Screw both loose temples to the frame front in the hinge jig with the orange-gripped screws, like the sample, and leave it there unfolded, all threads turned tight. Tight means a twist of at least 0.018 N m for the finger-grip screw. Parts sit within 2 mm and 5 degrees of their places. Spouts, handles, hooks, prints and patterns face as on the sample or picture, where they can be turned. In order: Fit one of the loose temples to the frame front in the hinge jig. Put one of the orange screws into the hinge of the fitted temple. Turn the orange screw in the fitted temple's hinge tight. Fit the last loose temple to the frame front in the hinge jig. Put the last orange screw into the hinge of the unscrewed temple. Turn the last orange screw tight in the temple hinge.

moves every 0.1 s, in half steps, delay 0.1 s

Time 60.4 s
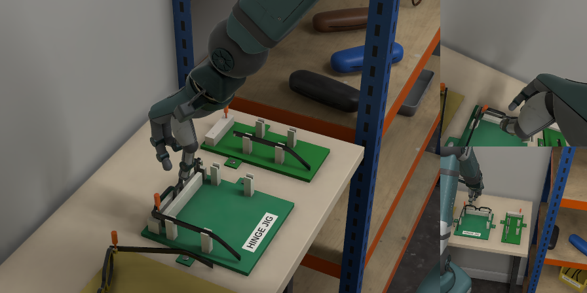C538 R479667457497598479436514576010t515529624i516564625m506544574e551548414

R537500539483536499500
R535502538483536499500
R535502538483536499500
R535500538485534500500
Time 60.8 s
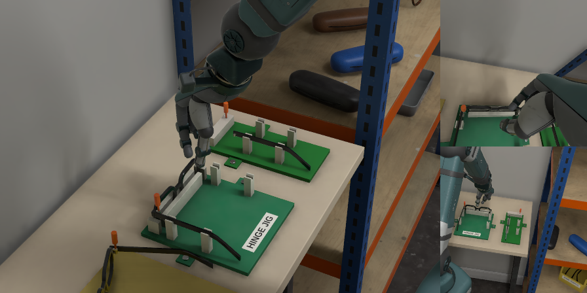C538 R486668464491594468458525587010t515529624i516564625m506544574e553548418

R535500538486534498500
R535500538485536500500
R535502538485536500500
R536500536487536499500
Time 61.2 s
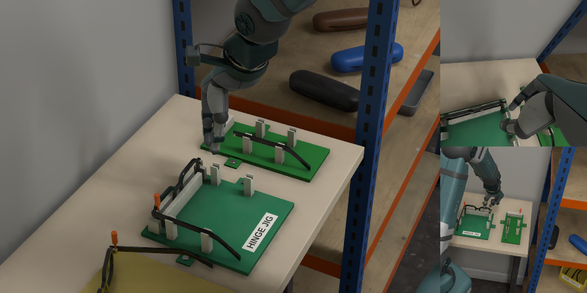C538 R492668472482591462482535592010t515529624i516564625m506544574e555548421

R536500536487536499500
R536500536487536499500
R536502536487536499500
R536502536487538499500
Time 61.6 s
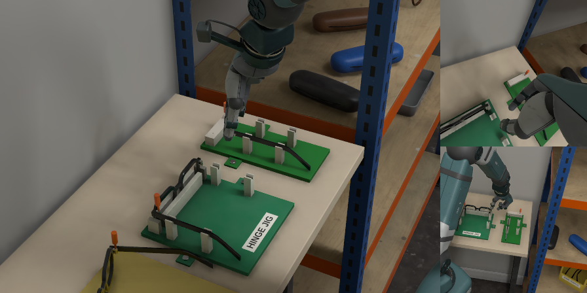C538 R498667478473587460503543590010t515529624i516564625m506544574e557549424

R537502534486538498500
R536500536487536499500
R535502534487536499500
R532510530487536499500
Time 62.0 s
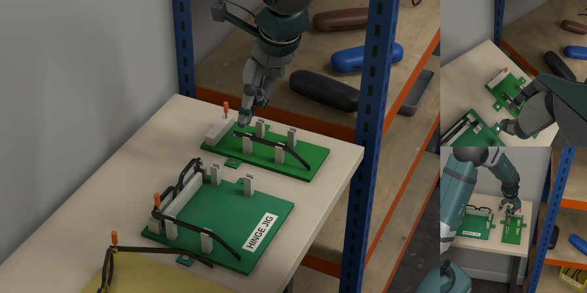C538 R506668486462584460530552580010t515529624i516564625m506544574e559551429

R526518525488532497500
R519526517490526498500
R511528509492520499500
R506524505496514500500
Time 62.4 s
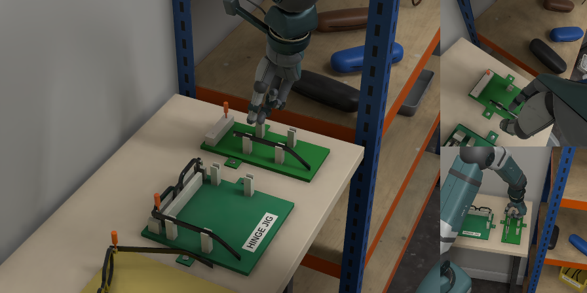C538 R509672490456582462545556569010t515529624i516564625m506544574e559553432

R503516503498508499500
R502508501
hold
R500500500500500500500
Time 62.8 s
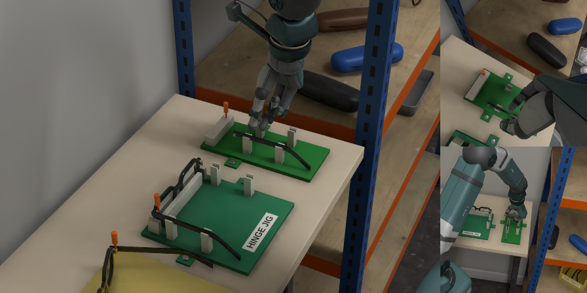C538 R510675490455581463549557566010t515529624i516564625m506544574e558555435

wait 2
R500504500
R501512498
R501522498
R501526498
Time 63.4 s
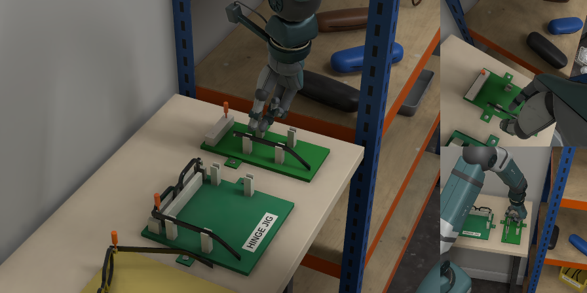C538 R510676490455581463549557566010t515529624i516564625m506544574e557556435

R500526500
R500520500
R500514500
R500508500
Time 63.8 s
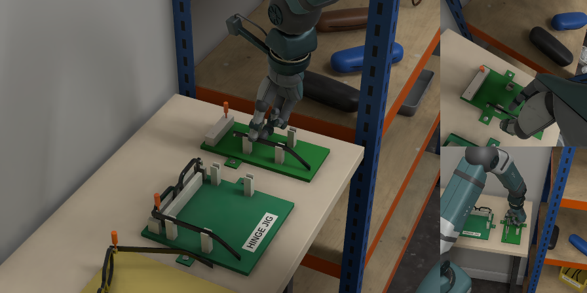C538 R510681490455581463549557566010t515529624i516564625m506544574e556558437

hold
hold
hold
Rt500505500i500497500
hold
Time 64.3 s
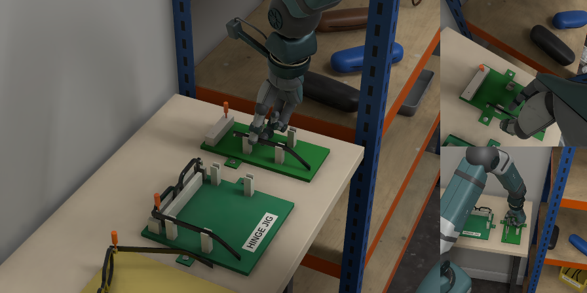C538 R510682490455581463549557566009t515530624i516564625m506544574e555558438

Rt500505500i500497500
Rt500504500i500496500
Rt500504500
Rt499504500i500496500
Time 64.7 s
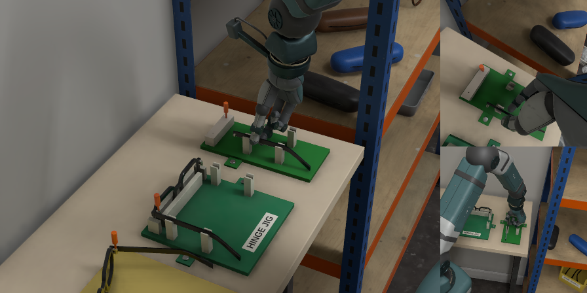C538 R510682490455581463549557566001t516536624i516559625m506544574e555558438

Rt499504500i500496500
Rt500504500i501496500
Rt500504500i500501500
Rt500502500i500499500
